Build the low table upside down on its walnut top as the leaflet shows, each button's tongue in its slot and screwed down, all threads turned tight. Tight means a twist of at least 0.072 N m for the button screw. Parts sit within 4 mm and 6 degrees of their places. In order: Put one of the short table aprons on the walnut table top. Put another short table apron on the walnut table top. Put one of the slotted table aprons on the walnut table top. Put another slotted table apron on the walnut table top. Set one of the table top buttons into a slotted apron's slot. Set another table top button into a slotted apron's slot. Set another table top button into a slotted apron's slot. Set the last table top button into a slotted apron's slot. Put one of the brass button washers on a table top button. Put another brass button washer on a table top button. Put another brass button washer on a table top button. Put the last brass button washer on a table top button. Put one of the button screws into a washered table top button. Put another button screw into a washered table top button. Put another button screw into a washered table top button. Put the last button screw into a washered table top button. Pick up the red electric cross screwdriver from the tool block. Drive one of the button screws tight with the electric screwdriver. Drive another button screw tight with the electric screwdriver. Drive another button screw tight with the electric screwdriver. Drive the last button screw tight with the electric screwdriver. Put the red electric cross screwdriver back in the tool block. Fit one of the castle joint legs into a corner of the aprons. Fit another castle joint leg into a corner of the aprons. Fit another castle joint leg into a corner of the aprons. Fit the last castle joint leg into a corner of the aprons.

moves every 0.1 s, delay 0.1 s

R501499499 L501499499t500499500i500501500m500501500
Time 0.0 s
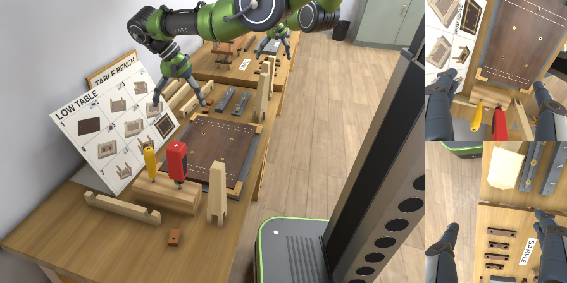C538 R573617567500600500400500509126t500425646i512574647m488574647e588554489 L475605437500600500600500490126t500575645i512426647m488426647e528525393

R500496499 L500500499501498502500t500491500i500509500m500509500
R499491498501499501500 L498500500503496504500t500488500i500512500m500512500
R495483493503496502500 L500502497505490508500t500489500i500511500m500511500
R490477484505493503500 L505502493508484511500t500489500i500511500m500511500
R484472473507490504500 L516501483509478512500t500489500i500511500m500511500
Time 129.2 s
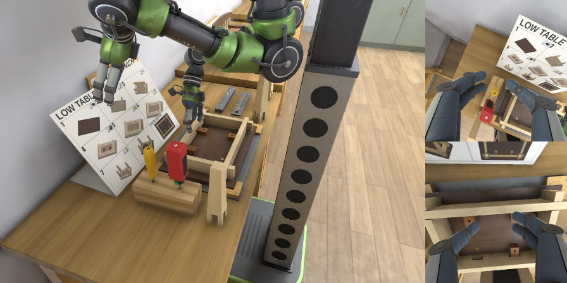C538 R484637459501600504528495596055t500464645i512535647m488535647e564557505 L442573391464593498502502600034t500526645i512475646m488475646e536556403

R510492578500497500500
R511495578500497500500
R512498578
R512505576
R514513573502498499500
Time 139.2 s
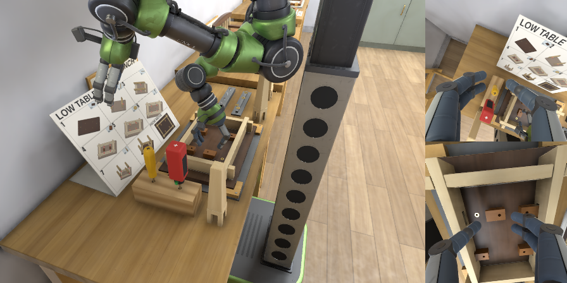C538 R499642433496600502406496532051t500465645i512534646m488534646e545558493 L442573391464593498502502600034t500526645i512475646m488475646e536556403

R501499500500505500500t500504500i500496500m500496500
R500499501500511500500i500495500m500495500
R500499501500521499500t500504500m500495500
R499498501499530499500i500498500m500498500
R499498500499537499500t500510498i500493499m500493499
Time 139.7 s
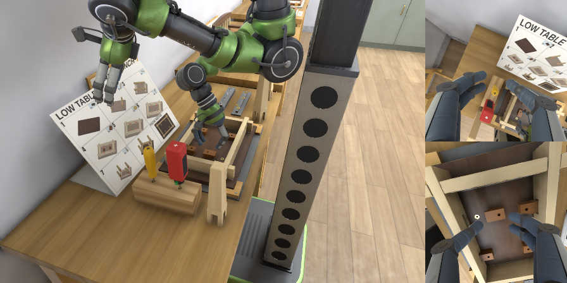C538 R499642433497600502412496547043t500469645i512529646m488529647e546558494 L442573391464593498502502600034t500526645i512475646m488475646e536556403

R499498501499541500500t500503500i500498500m500498500
R499498501500542500500t500509498i500492498m500492498
R500497501500542500500t500497501i500502500m500502500
R499497500500542500500i500502501
R500497501500543500500m500504501
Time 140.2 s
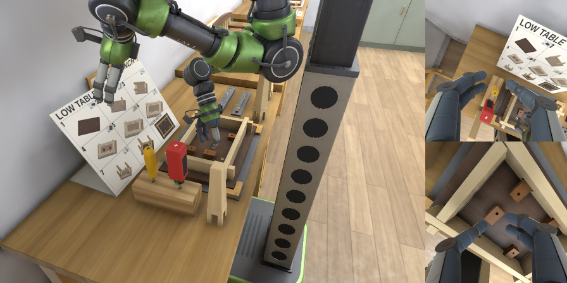C538 R498641433499600503453497588033t500475644i512525646m488525646e552558499 L442573391464593498502502600034t500526645i512475646m488475646e536556403

R499497501500543500500
R499498501500542500500
R499500500500539501500
R499502499500535501500
R500505500500527501500
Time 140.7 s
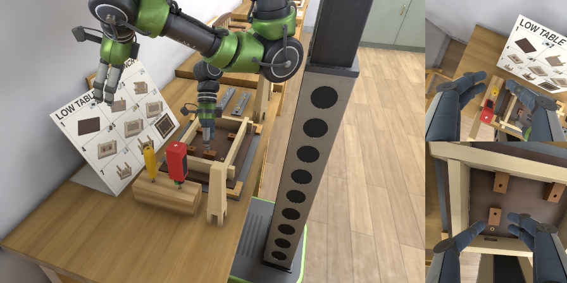C538 R497641433501600504512496599038t500472645i512527647m488527646e558558505 L442573391464593498502502600034t500526645i512475646m488475646e536556403

R501506500500517500500
R501504500500509500500
R501502500
hold
hold
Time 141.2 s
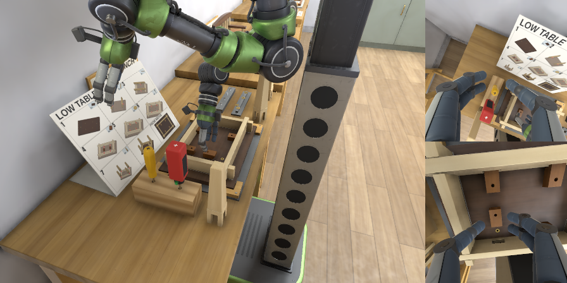C538 R497642433502600504533496594038t500472645i512527647m488527646e559558506 L442573391464593498502502600034t500526645i512475646m488475646e536556403

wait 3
R500507500
R500514500
R500522500501499501500
R500525501
R501522501
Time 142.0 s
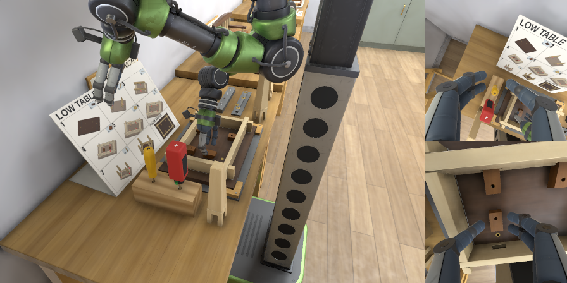C538 R497648433501600504532495595038t500472645i512527647m488527646e558558505 L442573391463593498502502600034t500526645i512475646m488475646e536556403

R501515501
R501507500
R501503500
hold
hold
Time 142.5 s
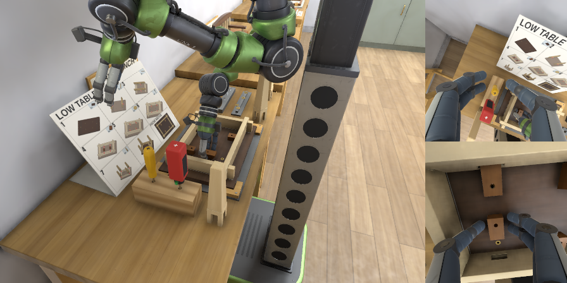C538 R497653433501600505532495595038t500472645i512527647m488527646e556558503 L442573391464593498502502600034t500526645i512475646m488475646e536556403

hold
Rt500504500i500495500m500496500
hold
Rt500504500i500495500m500495500
Rt500504500i500495500m500496500
Rt500504500i500495500m500496500
Rt500504500i500495500m500496500
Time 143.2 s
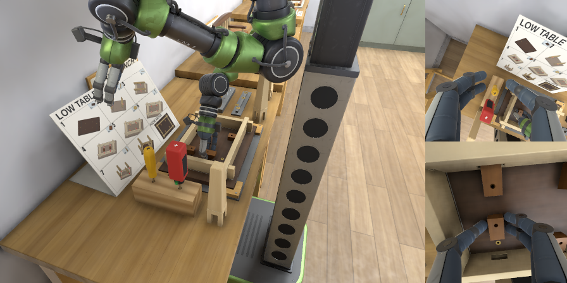C538 R497653433501600505532495595028t500477645i512521647m488522646e556558503 L442573391464593498502502600034t500526645i512475646m488475646e536556403

Rt500504500i500494500m500496500
Rt500499500i500500499m500495500
Rt500504498i500496498m500497499
Rt500510497i500493497m500495498
Rt500514495i500490497m500492497
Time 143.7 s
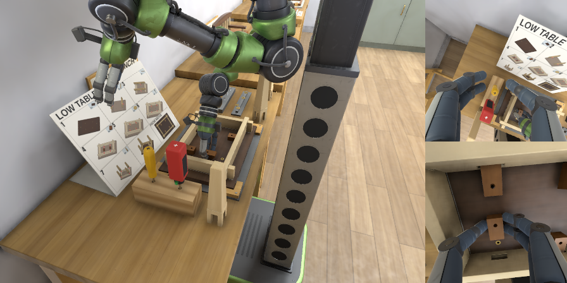C538 R497653433501600505532495595023t500478645i512518647m488519647e556558503 L442573391463593498502502600034t500526645i512475646m488475646e536556403

Ri500490497
R500498500i500489497m500491497
R501497500
R506496498
R516496495
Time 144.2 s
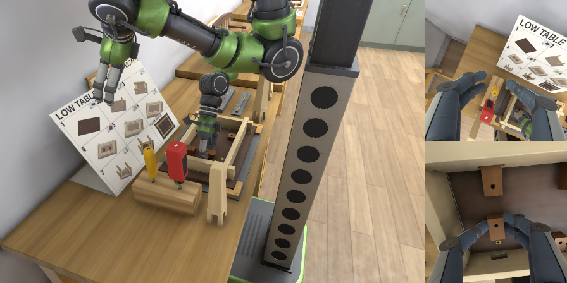C538 R497652433501600505532495595021t500481645i512518647m488519646e556558503 L442573391464593498502502600034t500526645i512475646m488475646e536556403

R524497492499501500500
R529499491499501499500
R526500492
hold
hold
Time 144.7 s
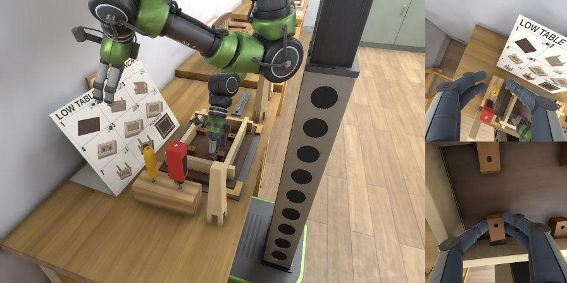C538 R506652430502600504533496594021t500481645i512518647m488519646e558558507 L442573391464593498502502600034t500526645i512475646m488475646e536556403

hold
hold
hold
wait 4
R502502500502501501500
R503504499503502501500
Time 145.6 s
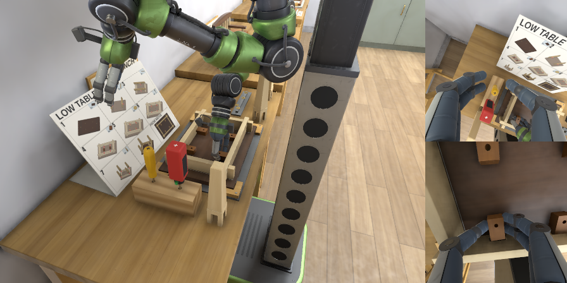C538 R507652430502600504532496594021t500481645i512518647m488519646e558558507 L442573391463593498502502600034t500526645i512475646m488475646e536556403

R504504499503502501500
R504502499
R505501499
R505500498
R505500498
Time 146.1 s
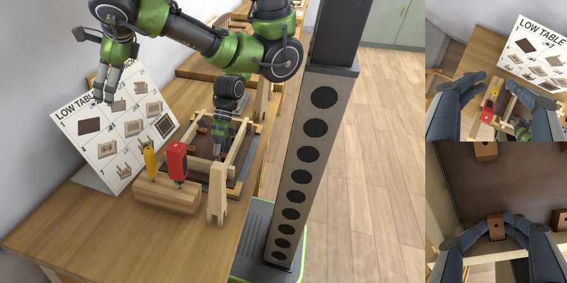C538 R509653429501600507534493594021t500481645i512518647m488519646e557558507 L442573391464593498502502600034t500526645i512475646m488475646e536556403

R505500499
hold
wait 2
Rt500508497i500492497m500493497
Rt500503499i500497499m500497499
Rt500499500i500501500m500501500
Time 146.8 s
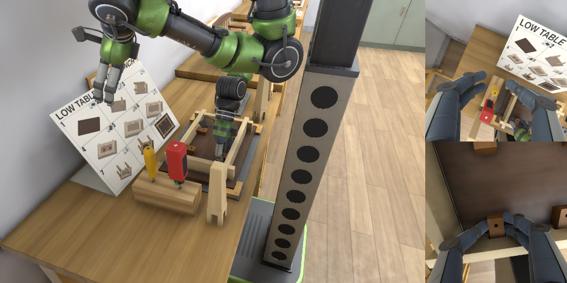C538 R510653429501600507534493594022t500480645i512518647m488519646e557558507 L442573391464593498502502600034t500526645i512475646m488475646e536556403

Rt500498500i500502500m500502500
Rt500497500i500503500m500503500
Rt500497500i500504500m500504500
Ri500504500
Ri500504500
R500499500t500499500
R500496500
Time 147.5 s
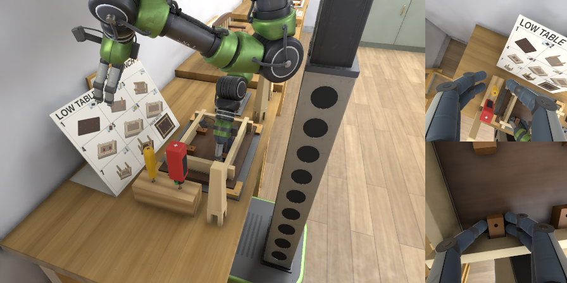C538 R510653429501600507534493594031t500476645i512524647m488524646e557558507 L442573391463593498502502600034t500526645i512475646m488475646e536556403

R500492500
R501482500m500501500
R501473500t500499501
R501469500
R501472501
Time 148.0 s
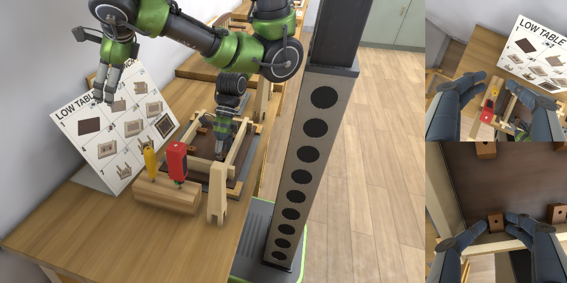C538 R510648429501600507535493594033t500475645i512525647m488525646e558558509 L442573391464593498502502600034t500526645i512475646m488475646e536556403

R501481500
hold
hold
hold
hold
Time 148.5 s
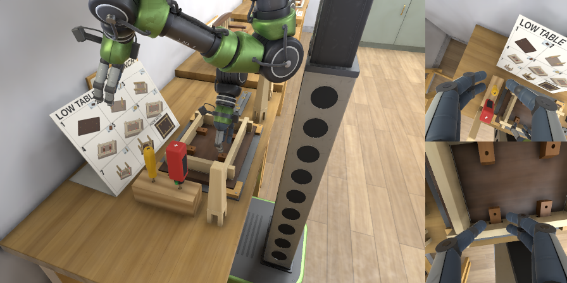C538 R510640429501600507534493594034t500474646i512525647m488525646e559557511 L442573391463593498502502600034t500526645i512475646m488475646e536556403

R500495500
R500491501
R500491501
hold
R501498500
hold
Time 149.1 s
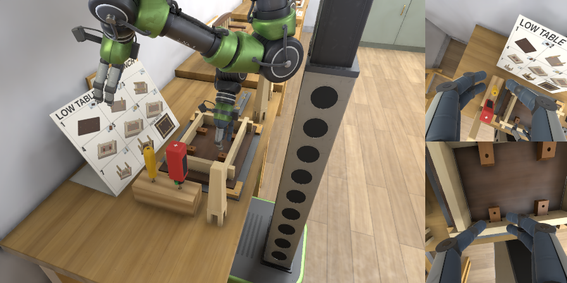C538 R510638429501600507535493594034t500474646i512525647m488525646e560557512 L442573391463593498502502600034t500526645i512475646m488475646e536556403

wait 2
Rt500499500
Rt500493502i500507502m500507502
Rt500477504i500521503m500523504
Rt500464503i500538502m500534503
Rt500460498i500539498m500540498
Ri500525497
